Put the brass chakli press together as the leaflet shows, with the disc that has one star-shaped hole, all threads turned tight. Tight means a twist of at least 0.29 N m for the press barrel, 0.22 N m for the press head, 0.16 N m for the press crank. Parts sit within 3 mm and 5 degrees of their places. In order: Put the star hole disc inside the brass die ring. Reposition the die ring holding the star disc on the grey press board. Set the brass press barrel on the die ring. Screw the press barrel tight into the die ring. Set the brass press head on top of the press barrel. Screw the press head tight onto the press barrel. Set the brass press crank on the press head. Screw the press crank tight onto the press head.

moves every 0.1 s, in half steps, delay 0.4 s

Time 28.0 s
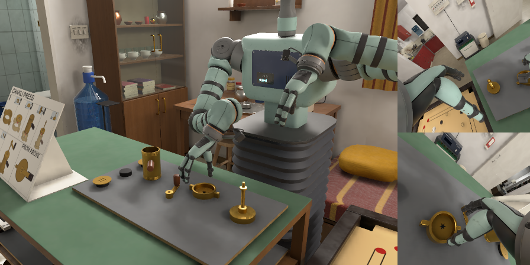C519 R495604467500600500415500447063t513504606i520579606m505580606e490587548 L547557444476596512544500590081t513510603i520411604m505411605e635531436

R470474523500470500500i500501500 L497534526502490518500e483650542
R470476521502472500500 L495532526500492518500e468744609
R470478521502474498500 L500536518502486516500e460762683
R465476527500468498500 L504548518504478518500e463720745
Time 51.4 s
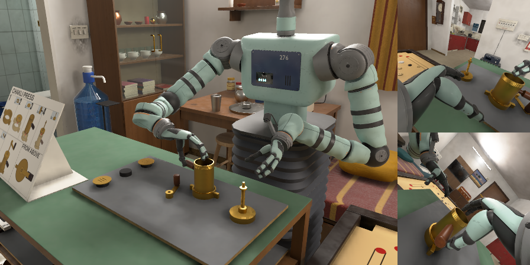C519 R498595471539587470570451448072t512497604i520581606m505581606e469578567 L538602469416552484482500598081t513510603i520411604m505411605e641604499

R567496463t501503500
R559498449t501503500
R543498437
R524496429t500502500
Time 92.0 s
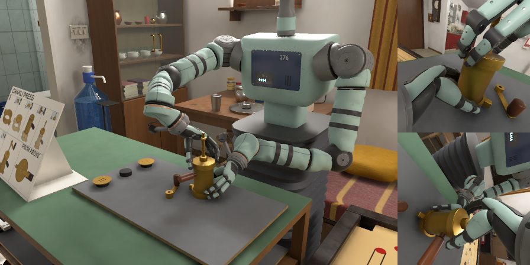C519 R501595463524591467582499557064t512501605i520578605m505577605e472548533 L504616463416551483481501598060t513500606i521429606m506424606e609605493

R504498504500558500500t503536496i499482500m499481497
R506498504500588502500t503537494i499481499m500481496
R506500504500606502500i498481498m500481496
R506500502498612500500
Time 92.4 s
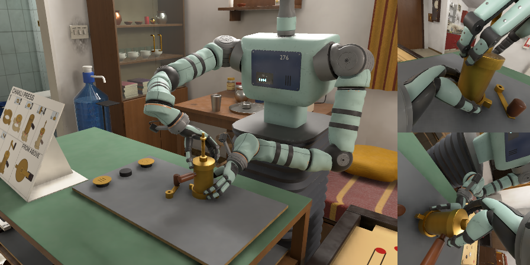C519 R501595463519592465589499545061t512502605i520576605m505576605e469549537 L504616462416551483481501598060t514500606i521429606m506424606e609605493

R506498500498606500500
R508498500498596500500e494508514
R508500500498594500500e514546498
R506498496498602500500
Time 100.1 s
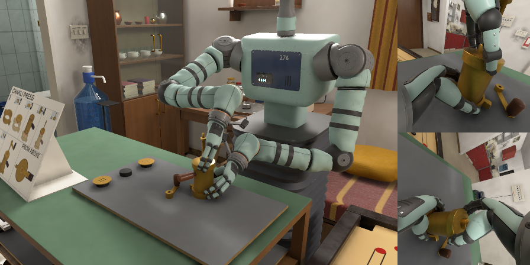C519 R502595462460592507481499402059t512504605i521575606m505576605e474561537 L503616463416551484482501598060t512500605i521429606m506424606e609605492

hold
R500494504500504502500t507522499i497489500m499487499
Rt502507500i499496500m500496500
Rt500499500i500501500m500501500 Lt509467497
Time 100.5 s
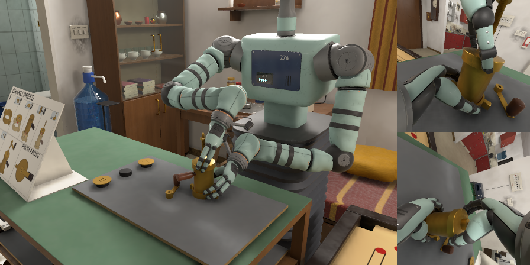C519 R502595462461592511472499404059t511503605i521575606m506576605e476562536 L503616463416551485483501599060t512499605i521429606m506424606e609605492

R500494502t500499500i500501500
Rt500498500i499502500m499501500
Rt500498500i499502500m499502500
Rt500495500i499506500m500506500
Rt501494500i499506500m500508500
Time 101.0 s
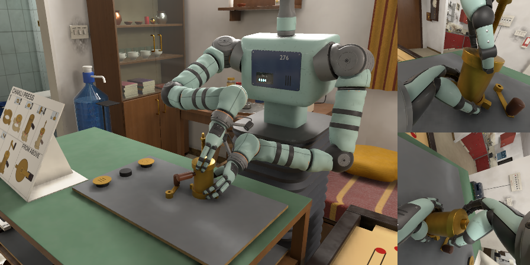C519 R502595462461591511471499404063t511502605i522577605m506577605e477562535 L503616463416551485483501598060t513500606i521429606m506424606e609605492

Rm500505500
hold
Rm500499500
Rt501500500
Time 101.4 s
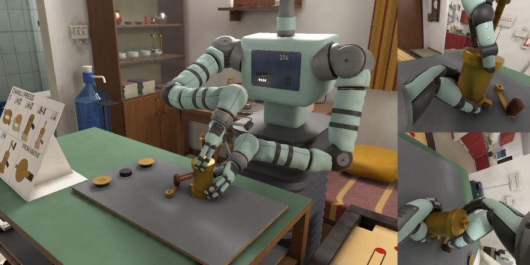C519 R502595462461591511470499405071t511498605i521582605m506582605e477562535 L503616463416551484482501598060t515500606i521429606m506424606e609605492

hold
Lt504466498m500518497
R502496500
R506490500
R508480500 Lt503467497
R512470498
R516466498
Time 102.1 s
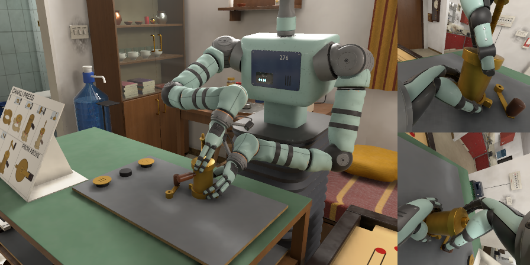C519 R502595462461591511470499405077t513494605i520584605m506585605e477562535 L503616463416551484482501598060t515500606i521429606m506425606e609605492

R516470498
R512478498
R506486500
hold
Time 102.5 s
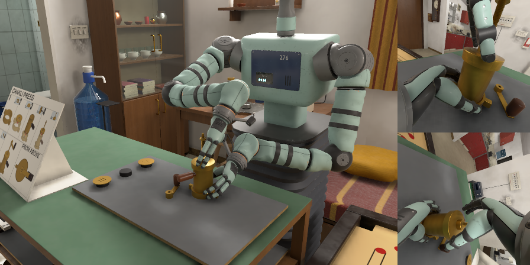C519 R504589462461591511470499405077t513494605i520584605m506585605e478560533 L503616463416551484482501598060t514500606i521429606m506424606e609605492

hold
hold
hold
R502498500 Lt503467498m501518497
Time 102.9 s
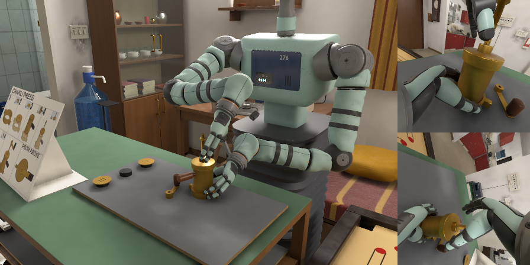C519 R506587462461591511470499405077t513494605i520584605m506585605e479559532 L503616463416551484481501598060t514500606i521429606m506425606e609605492

hold
R502498500
hold
hold
L502498500500500500500
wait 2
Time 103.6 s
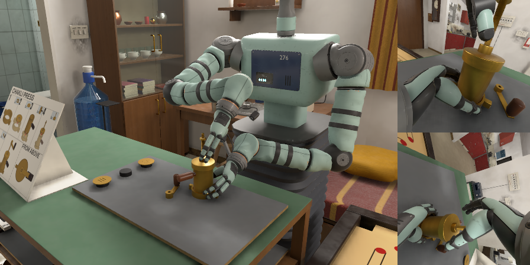C519 R506587461461591511470499405077t513494605i520584605m506585605e479559532 L503616463416551484481501598060t513500606i521429606m506425606e609605492

R502498502
L502498502500500500500
hold
hold
hold
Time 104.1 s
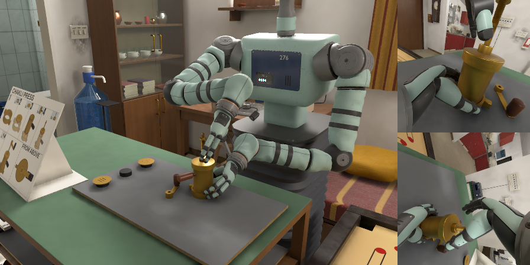C519 R506587461461591511470499405077t513494605i520584605m506585605e479559532 L503616463416551483482502598060t513500606i520429606m506425606e609605492

R502494502 Lt504468498m500517497
R504488502t500506500i500494500m500494500 Lt502485501i498506500m501508499
R506478500500500498500t500511500i500488500m500489500 Lt500501500i500499500m501500500
R508454500500500496500t500511500i500489500m500489500 Lm500499500
R506430500498500492500t500509500i500490500m500488500 Lt500501500i500498500m500499500
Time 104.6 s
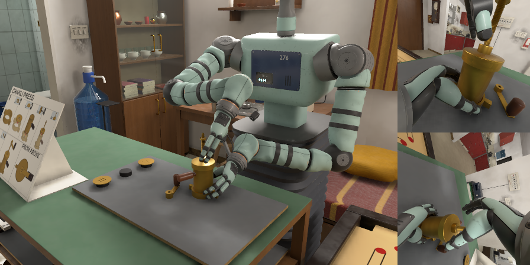C519 R506587461461591511470499405077t513495605i520584605m506584605e479559531 L503616463416551483482503598060t513500606i520429606m505424606e609605492

R492414498496500488500t500510500i500489500m500488500 Lt500501500i499498500m500498500
R470410497496500484500t500501500i499500500m500499500 Lt500502500i499496500m500497500
R444430497496498482500t500511499i499495500m500496499 L500498500t500505499i499483498m500487500
R424460496494498480500t500501500i500497500m500497500 Lt500506499i498480497m500489500
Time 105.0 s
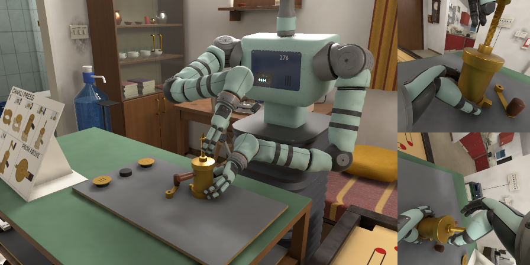C519 R507578461464593511470499404053t513506605i520572606m506572606e479555530 L503616463416551483482502598064t513502605i521428606m506423606e609605492

R416506496494498480500t500503500 L500494500502504502500t500505498
R420548498494498480500t500506499i500496499m500497499 L502488500504512504500t500504499i499496499
R436580497494500482500t500502500i500499500m500499500 L502478498502522508500i500502500
R454598499494500484500 L502468496500530510500i501503501
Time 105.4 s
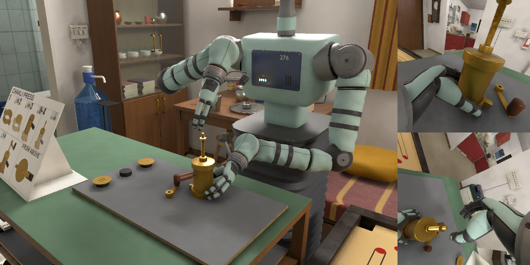C519 R496563459477597507471500404039t513514605i520566606m506566605e472550534 L503616462416551483482502598081t513506605i520413605m506412606e609605492

R468606501496500484500t500498500i500501500 L504460496500538512500e538472421
R476602501496498486500 L504454496500542514500e540458407
R484586500496498490500 L502454494502546516500e536446405
R492566502498500494500 L500454494504546516500e530438407
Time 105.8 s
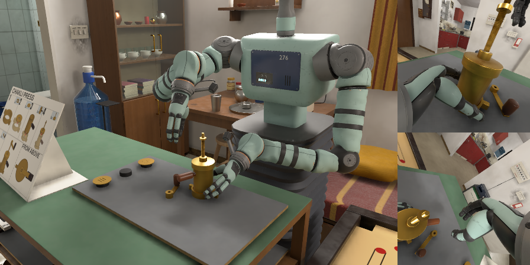C519 R481580458491600503472500404034t513516605i520563606m506563605e469562545 L503612462412547497497500600081t513510603i520411604m506410606e614604484

R498540502 L500458496504542514500
R500520502 L502464496504536510500
R502506502498500500500 L502472496504526508500
L500482498502516506500
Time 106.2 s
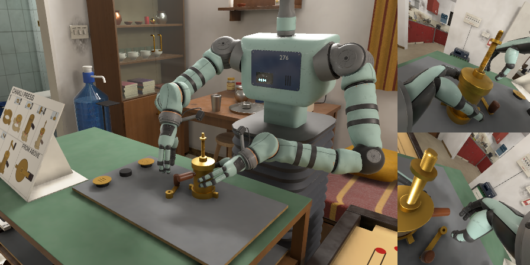C519 R477599458500600501473501404036t513515604i520563605m506563605e471572551 L503603462411537527530500596081t513510603i520411604m506410606e622593465

hold
L502496502
hold
L500496502
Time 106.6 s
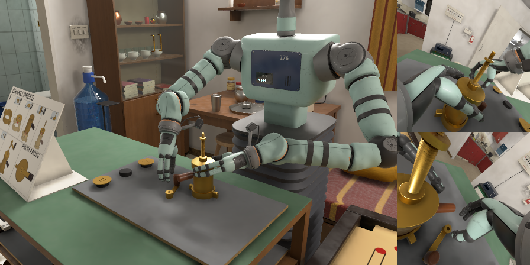C519 R477602458500600500473500404036t513515604i520564605m506563605e471573552 L503597462417531546548500588081t513510603i520411604m506410606e624584455

R500498502
R500504502
R500510502
R500520502
R500530502500498500500
R502536502
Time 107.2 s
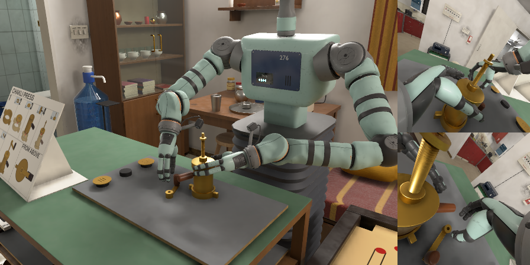C519 R477602458500600500473500404036t513515604i520564605m506563605e471573552 L503596462417531546549500587081t513510603i520411604m506410606e624583454

R502536502
R502530504
R500522504
R500514502
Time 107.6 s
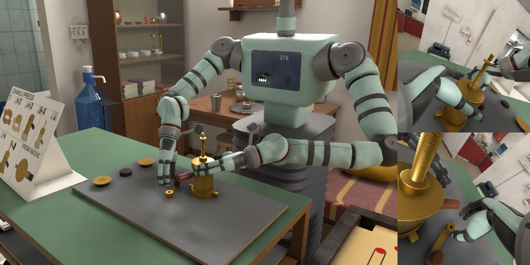C519 R477608458500600500474500404036t513515604i520564605m506563605e473576553 L503596462417531546549500587081t513510603i520411604m506410606e624583454

R500506502
hold
R502498502
hold
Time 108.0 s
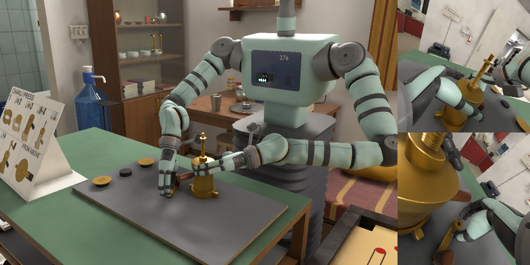C519 R477615458500600500474500404036t513515604i520564605m506563605e474578554 L503596462417531546549500587081t513510603i520411604m506410606e624583454

hold
Rt500503500i500497500m500497500 Lt500498500i500506501m500503499
Rt500505500i500495500m500495500 Lt500492501i500512501m500508499
Rt500505500m500495500 Lt500488501i500515501m500511500
Rt500505500i500495500m500495500 Lt500486500i500513500m500512500
Rt500504500i500495500m500495500 Lt500488500i500501500m500512500
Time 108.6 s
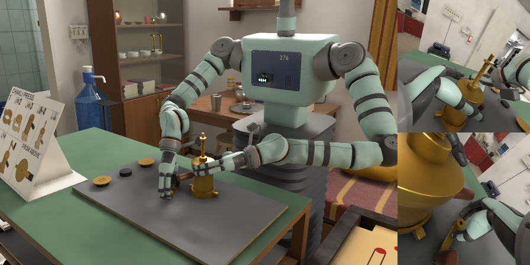C519 R477616458500600500474500404036t513515604i520563605m506563605e474578554 L503596462417531546549500587081t513510603i520411604m506410606e624583454

Rt500504500i500495500m500495500 Lt500498501i499502500m499500500
Rt500504500i500495500m500495500 Lt500491501i499506500m500501500
Rt500504500i500495500m500494500 Lt500484501i499510501m500504500
Rt500502500i500495500m500499500 Lm500506500
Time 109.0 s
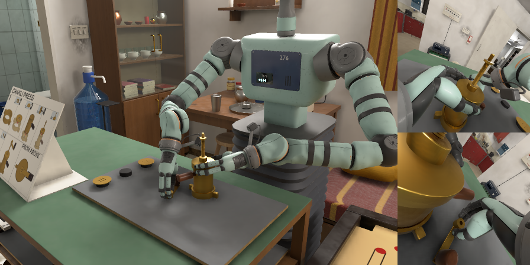C519 R477616458500600500474500404024t513521604i520558605m506557605e474578554 L503597462417531546549500587063t513499604i521424605m506423605e624583454

Rt500504499i500498500m500498499 Lt501482499i499512500m500508499
Rt501511497i499496498m499495497
Rt501517494i498494497m499492496
Rt501518494i498492497m499491496
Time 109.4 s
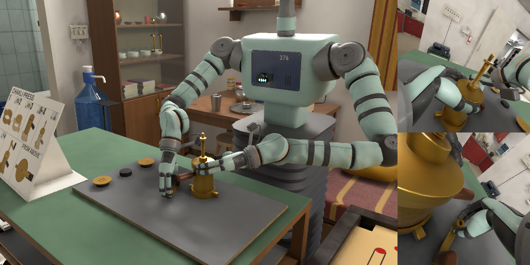C519 R477616458500600500474500404017t513523605i520552606m506553606e474578554 L503596462417531546549500587061t513497605i521424605m505423605e624583454

hold
hold
R500488502t500511497i500494499m500493498
R500476502500498500500
R500454502500492500500
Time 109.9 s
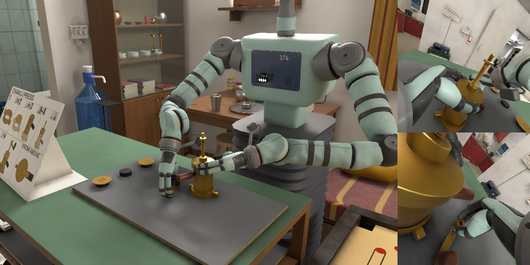C519 R477616458500600500474500404014t513525604i519552605m505552605e474578554 L503596462417531546549500587060t513497605i521424605m505424605e624583454

R502434502500482500500t500512496i499495498
R502410500500470500500t500514496
R500392502500458500500t501515495i499494498m500493497
R502382502500446500500t501517494m500492496
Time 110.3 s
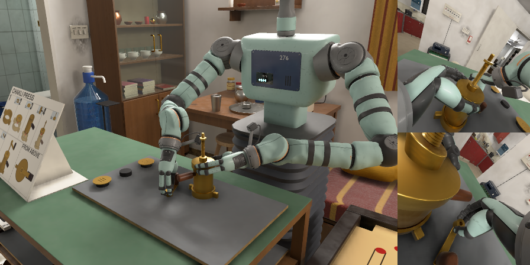C519 R477613458500600500475500403014t513525604i520551606m505552606e473576554 L503596462417531546549500587060t513497605i521424605m505424605e624583454

R506378502502438500500t502518494i499493497m500491496
R522386504502434498500
R540398507500432498500
R564422513500430498500
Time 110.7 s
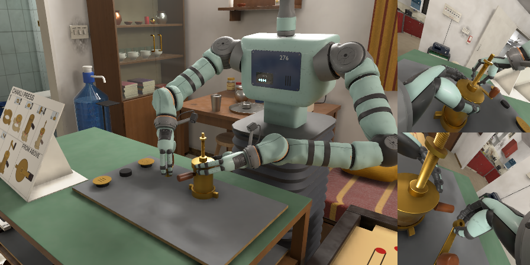C519 R477593458500600500501500400014t513525604i520551605m505552606e466565552 L503596462417531546549500587060t513497605i521424605m505424605e624583454

R582448516500432498500e519478460
R582474516500444500500
R572494514502458500500
R550502511502474498500
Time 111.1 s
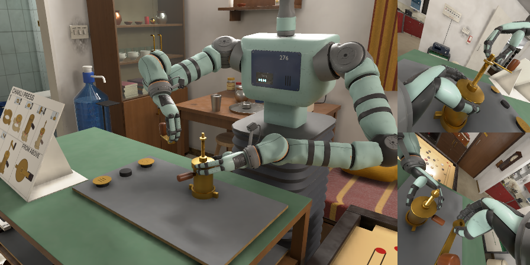C519 R484570459499600500549500413013t513525604i520550605m505552605e464552545 L503596462417531546549500587060t513497605i521424605m505424605e624583454

R526502505500486498500
R510502504
hold
hold
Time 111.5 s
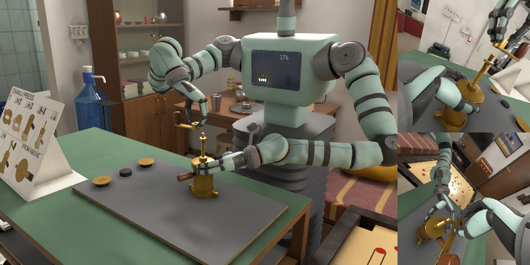C519 R500566462499600500578500438013t513525604i520550605m505552605e468552539 L503596462417531546549500587060t513497605i521424605m505424605e624583455

hold
hold
hold
R500496504
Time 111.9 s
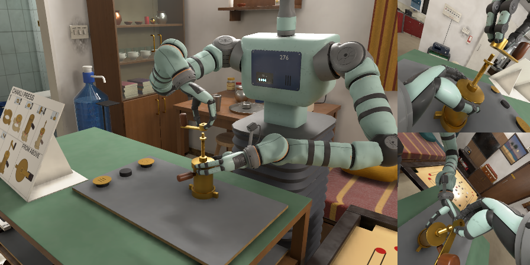C519 R502567462500600500581500441013t513525604i520550605m505552605e468552539 L503596462417531546549500587060t513497605i521424605m505424605e624583454

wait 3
R502498504500500502500
R502502504500500504500
R500506504498500504500
R500506504498500504500
R500506504
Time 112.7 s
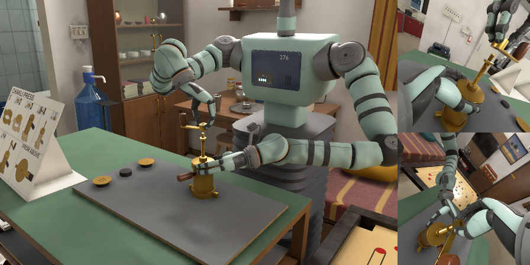C519 R502567463500600500581500441013t513525604i520550605m505552605e468552539 L503596462417531546549500587060t513497605i521424605m505424605e624583454

R502506504
R502506504
R500506502
R500506502
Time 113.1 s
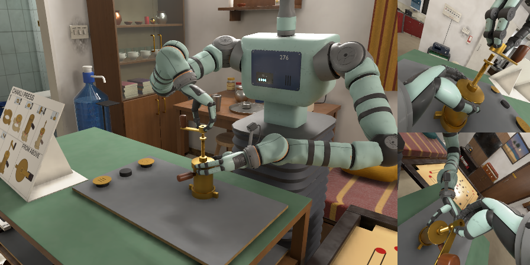C519 R502569463497600499581502441013t513525604i520550605m505552605e468553540 L503596462417531546549500587060t513497605i521424605m505424605e624583454

R502504502
R502502502
hold
R500498504
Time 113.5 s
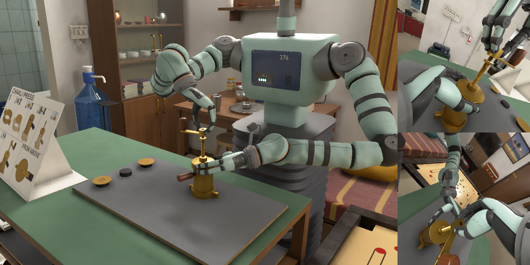C519 R502571463497600499581502441013t513525604i520550605m505552605e468555540 L503596462417531546549500587060t513497605i521424605m505424605e624583454

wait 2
R500498502498510500500
R502498502498522500500
R502498502500536500500
R500498502500550500500e492508514
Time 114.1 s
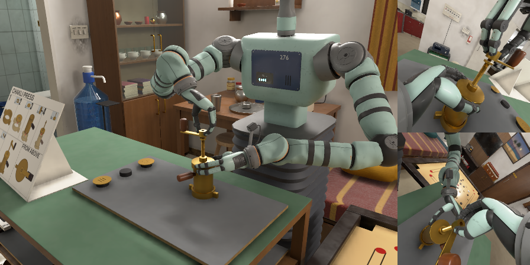C519 R502572463497600499581502441013t513525604i520551605m505552605e469555541 L503596462417531546549500587060t513497605i521424605m505424605e624583455

R500498502500556500500t504518494i498494498
R502498502500556500500
R502498502500542500500
R500498502500526500500
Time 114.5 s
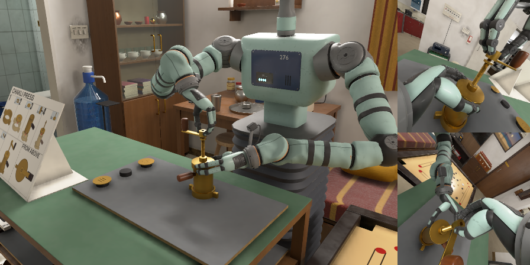C519 R502572463497600499562501421013t512525604i521550604m506552605e467556543 L503596462417531546549500587060t513497605i521424605m505424605e624583454

R500498502500514500500
R502498502
hold
hold
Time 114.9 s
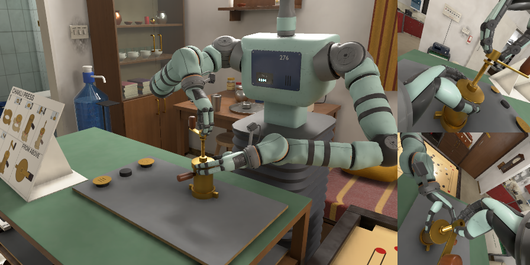C519 R502572463497600500534501406013t512525604i520551605m505552605e465555545 L503596462417531546549500587060t513497605i521424605m505424605e624583454

Rt502509498i499497499m500495498 Lt503472497i497517499m500512499
Rt500499500i500499500m500499500 Lt503464494i497521498m500516498
Ri500501500m500501500 Lt503463493i497522498
Rt500499500i500502500m500502500 Lt503462492i498523497m500517497
Rt500499500i500503500m500502500
Rt500498500i500503500m500503500
Rt500491500i500509501m500509500
Rt501484500i500514501m500514500
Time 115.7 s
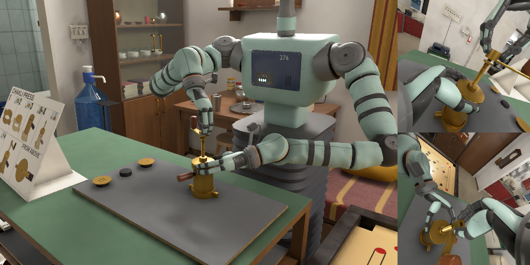C519 R502572463497600501532502405018t512523604i520552605m506554606e465555545 L503596462417531546549500587059t513496605i520425605m506425605e624583454

Rt501482500i500518501m500517500
Rt500488500i500513500
Ri500508499m500507499
hold
hold
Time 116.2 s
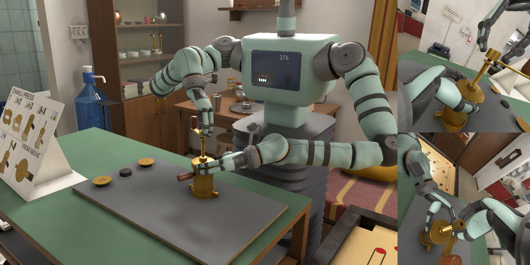C519 R502572463497600501532502405039t513512605i520564606m506565606e465555545 L503596462417531546549500587059t513496605i521425605m506425605e624583454

hold
hold
Rt500501500
R500496502
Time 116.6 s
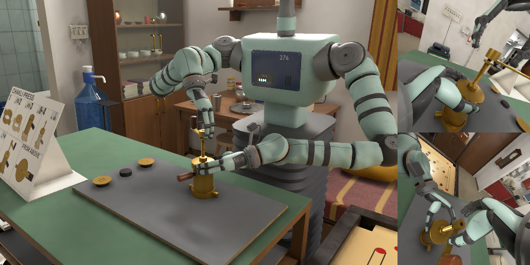C519 R502572463497600501532502405058t512504605i520575605m506574605e465555545 L503596462417531546549500587059t513496605i521425605m506425605e624583454

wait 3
R500492502
R500488502
R498478502498498500500
R494464504494496498500
R484458504488496494500
R474460505482494490500e492514520
R466472505480492490500e497528526
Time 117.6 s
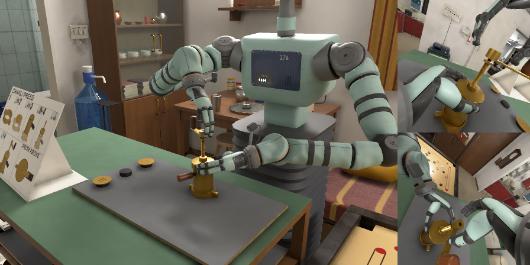C519 R502570463497600500532501405058t512504605i520575605m506574605e465554545 L503596462417531546549500587059t513496605i521425605m506425605e624583454

R464492507480492490500
R466508507484494490500
R474518509488496492500
R490518512492498496500
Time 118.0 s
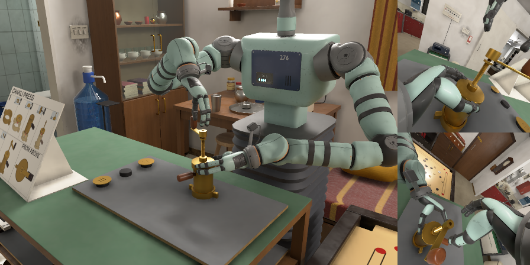C519 R498562463502599490536490407058t512504605i520575605m506574605e463556549 L503596462417531546549500587059t513496605i521425605m506425605e624583454

R506514520496498498500
R525506529
R543500537
R559498533
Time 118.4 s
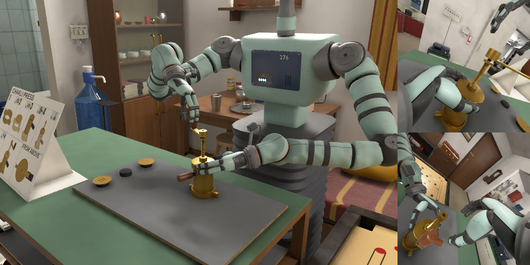C519 R491564464509597479539477411058t512504605i520575605m506574605e463563556 L503596462417531546549500587059t513497605i521425605m506425605e624583454

R571498522e510512490
R576498504t501499500
R576498482t502499500
R567496465500500500500
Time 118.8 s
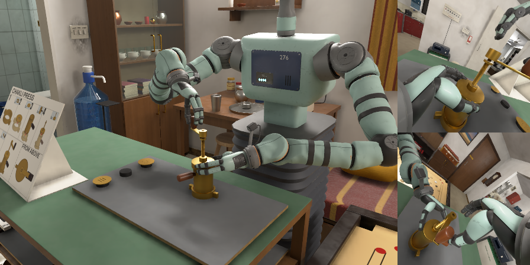C519 R498566470510597478539476411057t512505605i520575605m506574605e463566559 L503596462417531546549500587059t513497605i521425605m506425605e624583454

R555496451
R539496439
R522496429e541494443
R502498428
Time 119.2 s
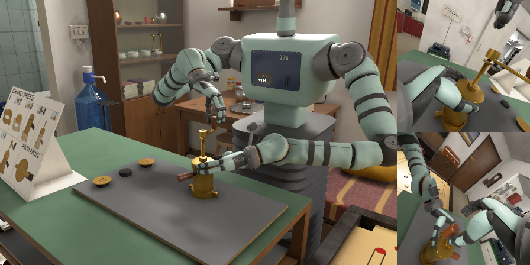C519 R514566469510597478539476411058t512504605i520575605m506574605e468566550 L503596462417531546549500587059t513496605i521425605m506425605e624583454

R482498430t500501500
R463496437t500502500 Lt504462493m500517498
R447496447
R433498463
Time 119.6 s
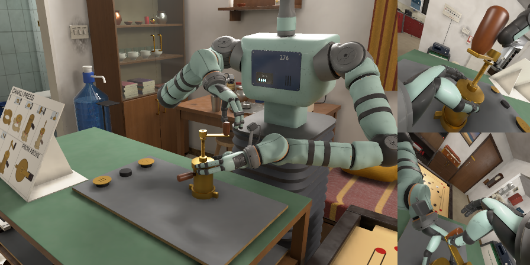C519 R521566454510597479539477411059t513503604i520575605m506574605e475564538 L503596462417531546549500587059t513496605i521425605m506425605e624583454

R426498482t499502500
R424496502t499501500
R426496520
R433496537t498500500
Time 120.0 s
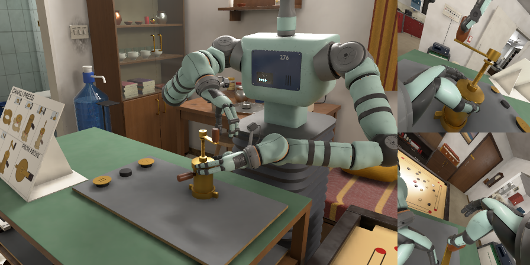C519 R512566441510597479539477411058t514504604i520575605m506574605e477559533 L503596462417531546549500587059t513497605i521425605m506425605e624583454

R443498553
R459498567e471520553
R478498575
R498496578
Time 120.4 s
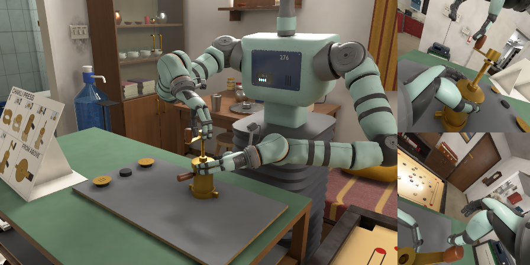C519 R496566442510597478539476411057t514505604i520575605m506574605e472559539 L503596462417531546549500587059t513497605i521425605m506425605e624583454

R518496576t500499500
R538498569
R553498559
R567496543t501499500
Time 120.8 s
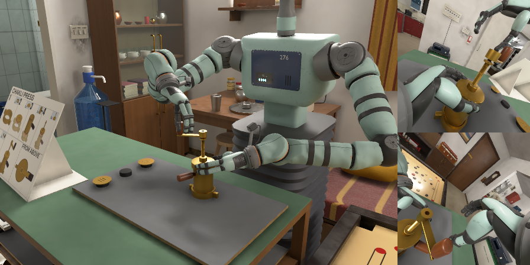C519 R488566456509597477539476411057t512505605i520575605m506574605e465563552 L503596462417531546549500587059t513497605i521425605m506425605e624583454

R575498526e510512490
R578498506
R578496486
R569496466t502499500
